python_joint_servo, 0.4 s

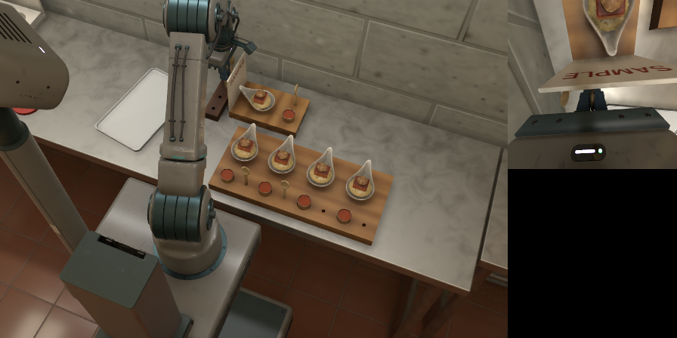R joints -16 44 0 94 -1 41 -73, 592 157 76, 1 0 -100, -100 0 -1, 7. Torso joints 555. Base. Camera -364 -349 1279, 49 22 -85, 39 -92 -1
arm.servo_j([-0.285, 0.761, 0.006, 1.647, -0.016, 0.724, -1.273])
arm.gripper.move(0.007)
torso.move(0.555)
base.move(0.000, 0.000, 0.000)

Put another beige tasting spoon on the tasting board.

arm.servo_j([-0.276, 0.633, 0.017, 1.616, -0.022, 0.884, -1.271])
arm.gripper.move(0.005)
